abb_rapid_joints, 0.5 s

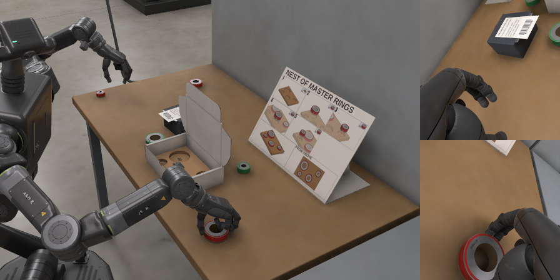R joints 74 43 -50 81 59 -70 13, 660 -272 26, 1 0 -100, 97 26 1, 65, tips 15 5 124, 24 84 126, 6 87 125, -10 40 66, -22 39 60. L joints 115 119 -71 138 97 -82 20, 281 420 157, 0 0 -100, -100 0 0, 43, tips 15 -17 124, 24 -76 126, 6 -76 126, -10 -41 66, -21 -39 59. Torso joints 171. Base. Camera 644 -1315 981, 0 84 -54, 100 0 0
T_ROB_R: MoveAbsJ [74.2,42.8,-50.3,80.5,58.7,-69.6,12.9], vmax, fine, tool0;
T_ROB_R: g_MoveTo 65.4;
T_ROB_R: Set_thumb [15.1,5.1,124.4];
T_ROB_R: Set_index [23.8,84.0,125.6];
T_ROB_R: Set_middle [6.4,87.1,125.4];
T_ROB_R: Set_ring [-9.8,40.3,66.1];
T_ROB_R: Set_little [-21.5,39.2,59.9];
T_ROB_L: MoveAbsJ [115.3,119.0,-70.6,137.7,97.1,-82.3,20.2], vmax, fine, tool0;
T_ROB_L: g_MoveTo 43.5;
T_ROB_L: Set_thumb [14.9,-17.4,124.5];
T_ROB_L: Set_index [23.5,-76.0,125.9];
T_ROB_L: Set_middle [6.3,-75.8,125.5];
T_ROB_L: Set_ring [-10.1,-40.7,65.8];
T_ROB_L: Set_little [-21.2,-39.3,59.3];
Set_torso [171.0];
Set_base [0.0,0.0,0.0];

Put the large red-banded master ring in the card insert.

T_ROB_R: MoveAbsJ [74.8,42.9,-50.1,80.9,58.9,-70.5,13.1], vmax, fine, tool0;
T_ROB_R: g_MoveTo 45.0;
T_ROB_R: Set_thumb [16.9,43.1,118.5];
T_ROB_R: Set_index [21.8,64.0,122.8];
T_ROB_R: Set_middle [6.3,67.2,121.5];
T_ROB_R: Set_ring [-9.8,40.3,60.9];
T_ROB_R: Set_little [-20.5,40.3,55.5];
T_ROB_L: MoveAbsJ [115.3,119.1,-70.7,137.7,97.2,-82.3,20.1], vmax, fine, tool0;
T_ROB_L: Set_middle [6.2,-75.9,125.5];
T_ROB_L: Set_ring [-10.1,-40.7,65.9];
T_ROB_L: Set_little [-21.3,-39.3,59.1];
Set_base [0.0,0.2,0.0];
